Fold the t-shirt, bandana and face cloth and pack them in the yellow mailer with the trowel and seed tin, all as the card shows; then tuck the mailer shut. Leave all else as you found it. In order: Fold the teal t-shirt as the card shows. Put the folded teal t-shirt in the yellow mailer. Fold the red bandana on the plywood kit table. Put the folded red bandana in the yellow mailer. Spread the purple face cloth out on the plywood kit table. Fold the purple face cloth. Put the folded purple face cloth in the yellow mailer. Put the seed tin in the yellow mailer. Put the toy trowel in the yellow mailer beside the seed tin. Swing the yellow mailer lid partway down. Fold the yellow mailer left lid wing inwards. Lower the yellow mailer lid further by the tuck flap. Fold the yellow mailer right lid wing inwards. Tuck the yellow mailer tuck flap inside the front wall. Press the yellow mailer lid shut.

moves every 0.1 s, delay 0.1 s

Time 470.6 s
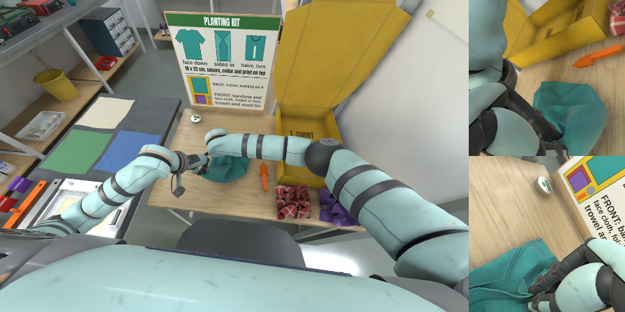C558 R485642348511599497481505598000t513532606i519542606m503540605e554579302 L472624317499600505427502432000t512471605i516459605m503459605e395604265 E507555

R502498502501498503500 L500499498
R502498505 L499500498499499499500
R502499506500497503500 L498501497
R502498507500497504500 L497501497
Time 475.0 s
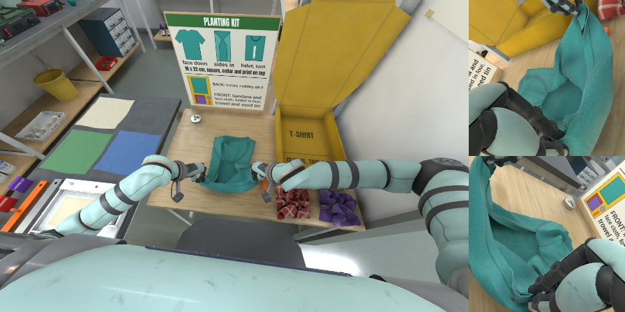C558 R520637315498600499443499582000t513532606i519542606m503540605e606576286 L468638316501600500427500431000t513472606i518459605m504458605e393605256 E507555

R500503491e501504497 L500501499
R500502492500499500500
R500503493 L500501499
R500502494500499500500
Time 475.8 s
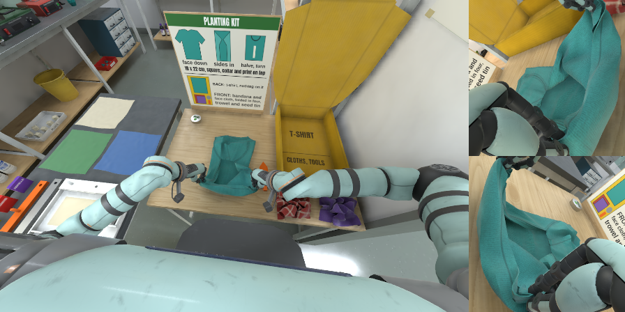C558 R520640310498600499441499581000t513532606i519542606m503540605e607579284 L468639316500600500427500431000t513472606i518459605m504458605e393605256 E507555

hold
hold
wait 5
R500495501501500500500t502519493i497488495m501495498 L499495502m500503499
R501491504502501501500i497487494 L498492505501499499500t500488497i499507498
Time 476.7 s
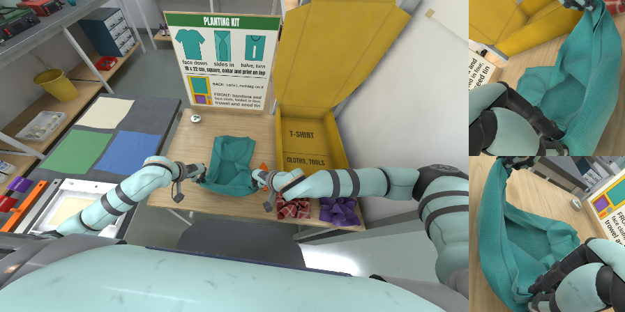C558 R520639310498600499441499581000t513532606i519542606m503540605e607579284 L468639316500600500427500431000t513472606i518459605m504458605e393605256 E507555

R501489507502502501500t502520492m500495497 L498490507502498499500
R501488508502502501500 L498488508502497499500
R502487509502502502500 L497486509502497498500
R502486510503502502500 L497485510502497498500
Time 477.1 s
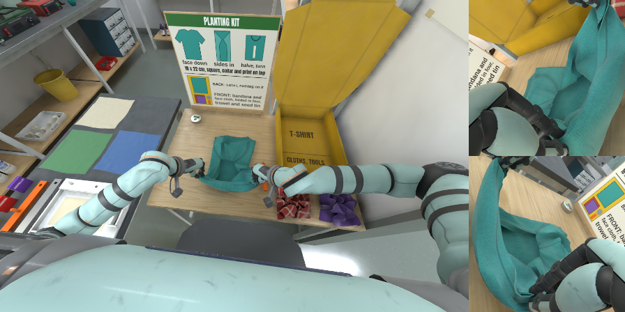C558 R520635314496600502443496582000t512532605i518542606m503539605e608577284 L467635320502600502430503429000t513471606i519458605m504458606e392604258 E507555

R502484511503502502500 L497484511503497498500
R502482512503503502500 L496483512503497498500
R502481513504503502500 L496482513503496498500e501499506
R502480514504503502500 L497481514503496497500
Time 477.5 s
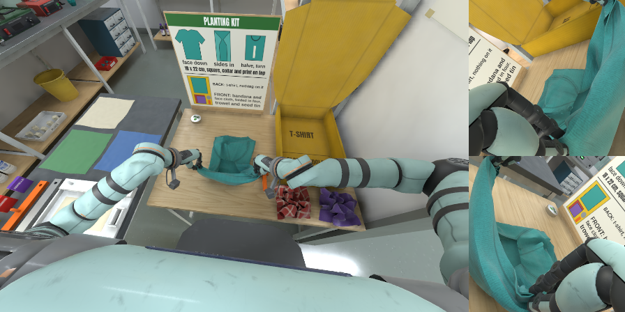C558 R521628319493599507447490584000t512532605i518543606m503539605e609574285 L465628326505600506433508426000t513471606i519458605m504458606e391603260 E507555

R502479515504503502500 L497479515503496497500
R503478515504503502500e502487504 L496478516504496497500
R503477516505503502500e502486505 L497477516504496497500
R502476516505503502500 L497476517505497497500
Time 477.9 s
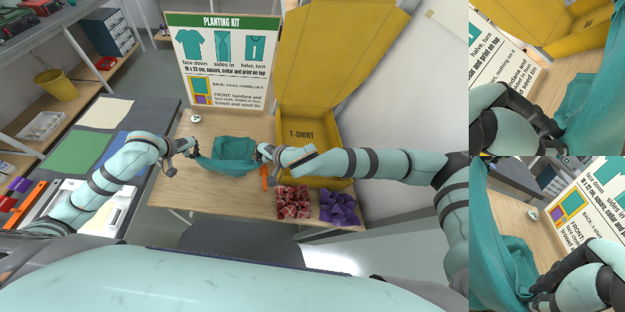C558 R522619327490599514451483586000t512532605i518543606m503539605e610569286 L464619333510599512439515422000t513471606i519458605m504458606e391602264 E507555

R502475517505503503500 L497476518505497497500
R502473518505502503500 L497474518505497497500
R502473518506502502500 L497473519505496497500
R501473519506503502500 L497473519505496497500
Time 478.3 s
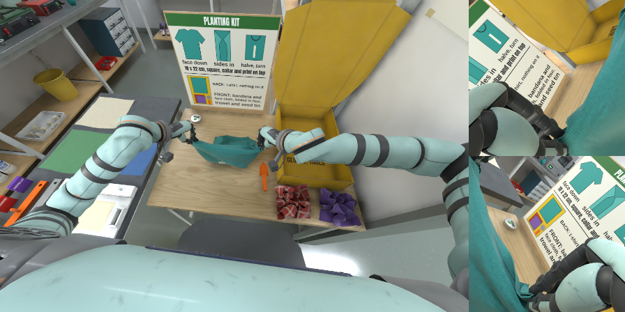C558 R522609334487597520455476586000t512532605i518543606m503539605e611564287 L462610341513597518443522421000t513471606i519458605m504458606e391599270 E507555

R501473519506503503500 L497472519506497497500e504496514
R501472519506503503500 L497472519506497497500e506496514
R501472519506503503500 L498472520505496496500
R501472520506503502500 L499472520505496496500
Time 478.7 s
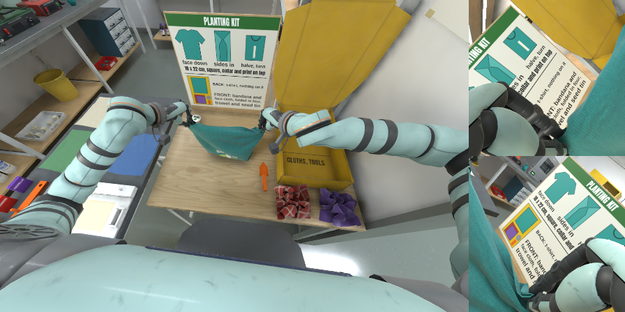C558 R523596344485594530461466585000t512532605i518543606m503539605e610559289 L461597351517595527449532420000t513471606i519458605m504458606e392597277 E507555

R502473520506503502500 L499472520506496497500
R502473520506503503500 L499473520506496497500
R501473520506503503500 L499473520506497497500
R501474519506502502500e497489505 L499473520506497497500
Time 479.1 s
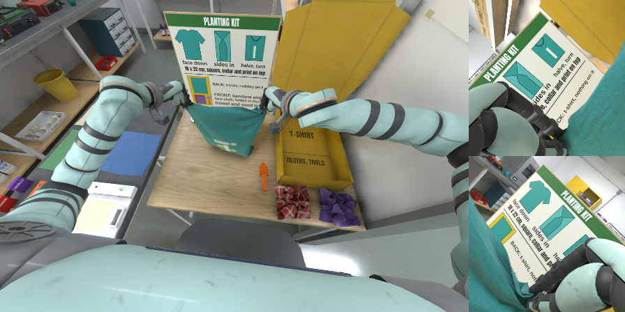C558 R523586353483591538465458584000t512532605i518543606m503539605e609555291 L461586360520592535455540420000t513471606i519458605m504458606e395594284 E507555

R501474519506502502500 L500474519506497497500
R502475519506502502500 L501475519506498497500
R502476518506502502500 L501475519506498497500
R502476518506502502500 L500476518506497498500
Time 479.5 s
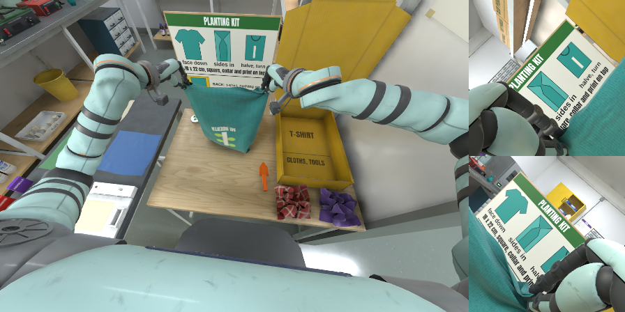C558 R524573364481586547470449581000t512532605i518543606m503539605e608551293 L461574371523587544461550423000t513471606i519458605m504458606e398590291 E507555

R501477517506502502500 L500477517505497498500
R501479516505502502500 L501478517505498498500
R502480516505502501500 L501479516505498498500e512496513
R502480515505502501500 L501480515505498498500
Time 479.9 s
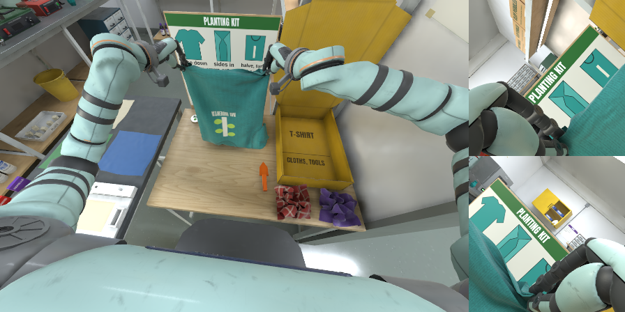C558 R524565371480582553473443578000t512532605i518543606m503539605e605549295 L461565379524583550465556425000t513471606i519458605m504458606e401587297 E507555

R501482514505502502500 L501482514505498498500
R501483513505501502500 L501483513504498498500
R501484512504501501500 L501484512504498498500
R501485511503501501500e493493505 L501485511504498498500
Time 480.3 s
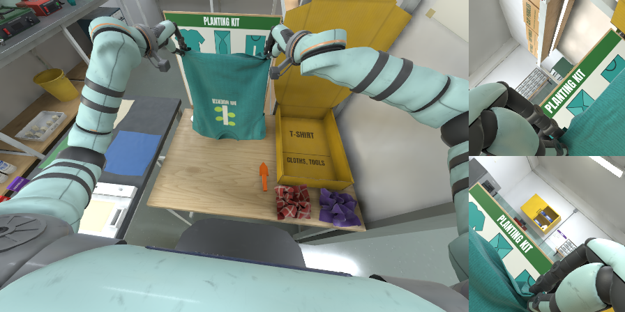C558 R525556379480577560477437574000t512532605i518543606m503539605e603547297 L461557387525579557469562428000t513471606i519458605m504458606e405584302 E507555

R501487509503501501500e496494503 L501486510503499499500
R501488508503501501500 L501487509503499499500
R501490507503501501500 L501489507503499499500
R501490506503501500500 L501491505502499499500
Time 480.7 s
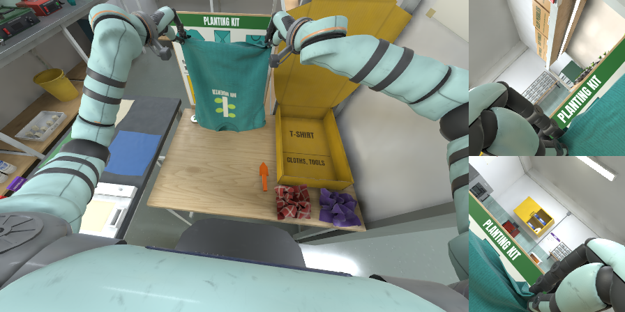C558 R525551384480575563479434572000t512532605i518543606m503539605e601545298 L461551392525575561472566430000t513471606i519458605m504458606e408582306 E507555

L501494502
hold
hold
hold
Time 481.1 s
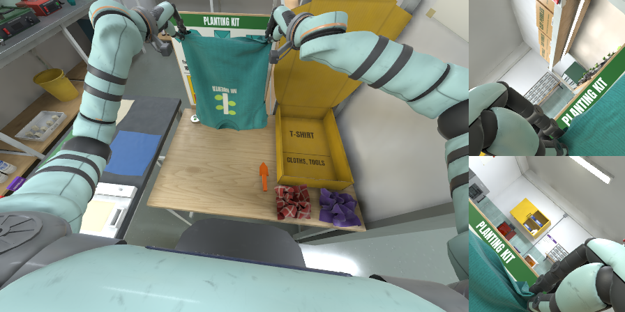C558 R525550386480574565479432570000t512532605i518543606m503539605e600545299 L462550393525575562473567431000t513471606i519458605m504458606e409581307 E507555

hold
hold
R501499505 L501499505501500500500
R501501510501500501500 L501501510
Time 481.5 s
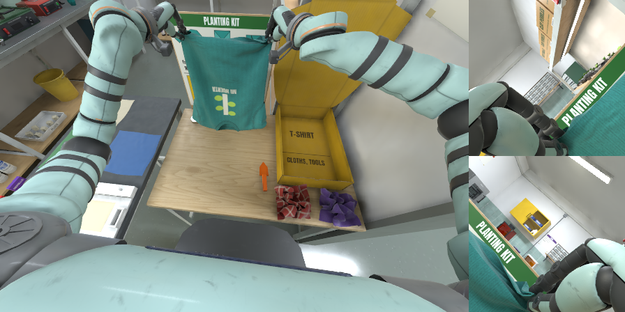C558 R525550386480574565479432570000t512532605i518543606m503539605e600545299 L462550394525574562473567431000t513471606i519458605m504458606e409581307 E507555

R501504513 L501504514501500500500
R502506515502500500500 L501506515502500499500
R502509512502500500500 L501508512502500499500
R501512508502500501500 L501511508502500500500
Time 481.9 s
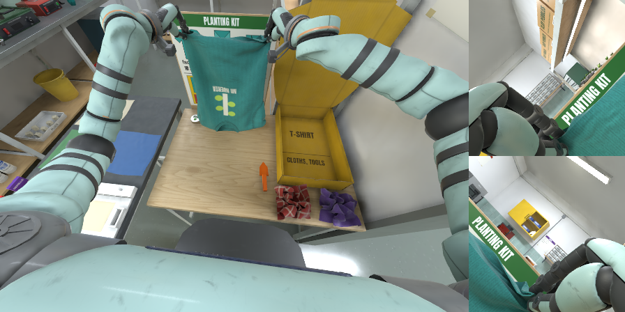C558 R525552392480572566479431569000t512532605i518543606m503539605e597547301 L462552400526573563473568432000t513471606i519458605m504458606e411581308 E507555

R501514504 L501514503
R501515500 L500515500
R501514499 L500514499
R500511499 L501511499
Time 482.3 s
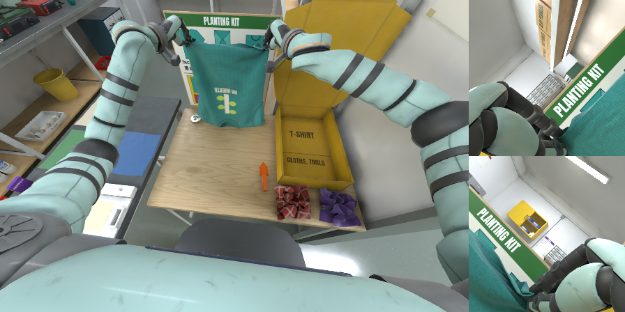C558 R525560395479571567480430568000t512532605i518543606m503539605e596552301 L462559402526572564473569433000t513471606i519458605m504458606e412584306 E507555

R500506498 L501506499
hold
L500498498
hold
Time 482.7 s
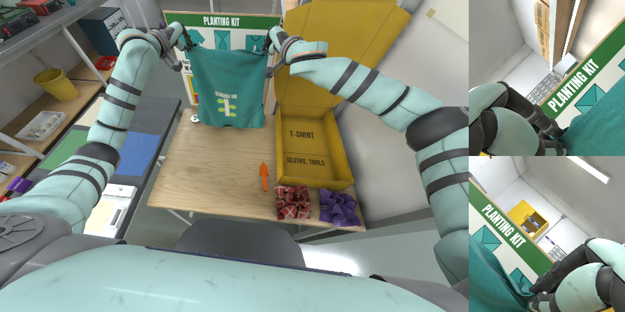C558 R525562395479571567480430568000t512532605i518543606m503539605e595555300 L462562402526572564473569433000t513471606i519458605m504458606e412586305 E507555

hold
hold
hold
R500500495499500500500e501496500 L500500495
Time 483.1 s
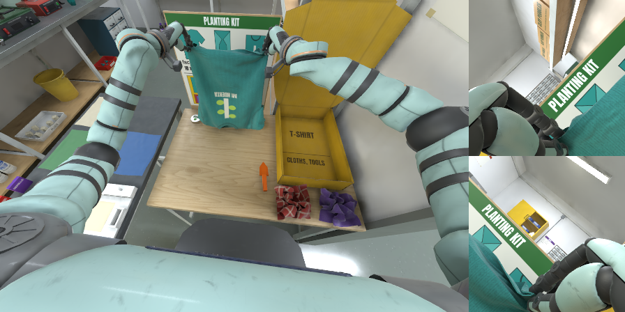C558 R525562395479571567480430568000t512532605i518543606m503539605e595555301 L462562402526572564473569433000t513471606i519458605m504458606e412586305 E507555

R500502491 L500502491499501500500
R499503488498500499500 L499503488498501500500
R498504486498499499500 L499504486498501501500
R499505486498499499500 L499505485497501501500
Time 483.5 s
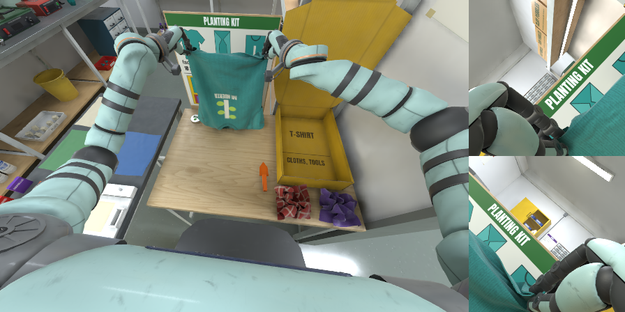C558 R525564391480573565479432570000t512532605i518543606m503539605e597555300 L462564399526573563472568432000t513471606i519458605m504458606e411587303 E507555

R499506485497499499500 L499506485497501501500
R499507483497499499500 L498506484497502501500
R498508482497499499500 L498508482497502501500
R498509482496498499500 L498509481497502502500
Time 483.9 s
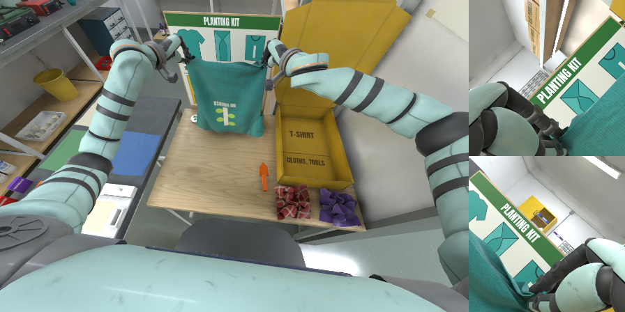C558 R524567385480575563477434572000t512532605i518543606m503539605e599556298 L461567393526576559470565430000t513471606i519458605m504458606e407589300 E507555

R498510481496498499500 L498510481497502502500
R498511480496498499500e506501496 L498512480496502502500
R498513479496498499500e505502496 L499513480496503502500
R498515479496498499500e506503495 L498514480496503502500
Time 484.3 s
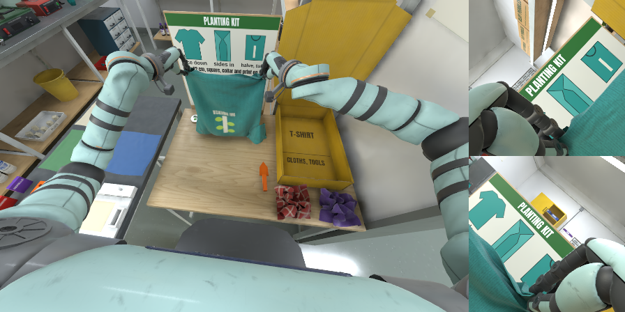C558 R523573376479580557474439575000t512532605i518543606m503539605e602557296 L460574384526580554466560428000t513471606i519458605m504458606e403591295 E507555

R498515479496498498500 L498515479496503502500
R498517478495498498500 L498517478496503502500
R498518478495498498500 L498518477496503502500
R498519478495498498500 L498518478495503503500t501488496i498508497e493506484
